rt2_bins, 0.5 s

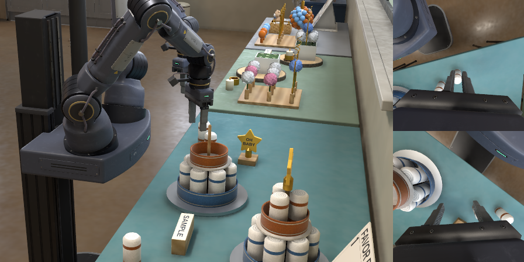R 351 26 162, -1 -1 -100, -61 79 0, 70. L 253 279 191, 1 0 -100, 36 93 1, 16. Base. Camera 679 -1606 781, -19 91 -36, 98 21 3

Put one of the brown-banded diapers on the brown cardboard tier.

0 143 202 96 127 128 104 93 128 128 128 128 128 128 218 128 128 128
